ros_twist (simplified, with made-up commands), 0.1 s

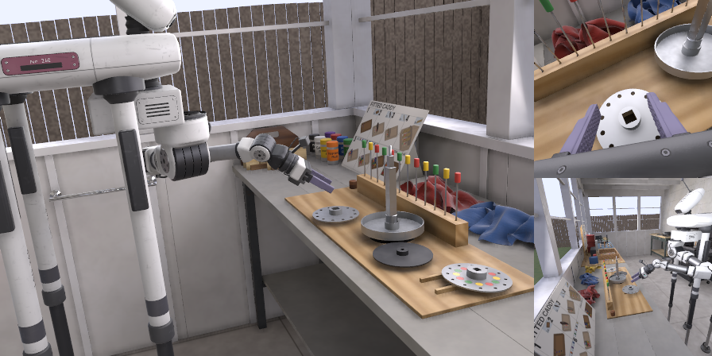R 658 92 953, 78 -25 -57, -31 -95 0, 62. Base. Camera 111 -1238 1376, 25 93 -26, 96 -28 -8

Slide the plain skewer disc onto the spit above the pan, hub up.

twist: {linear: {x: 0.034, y: -0.013, z: -0.106}, angular: {x: 0.01, y: 0.00, z: -0.07}}
gripper: {position: 0.059}
cmd_vel: {linear: {x: 0.000, y: 0.000}, angular: {z: 0.00}}
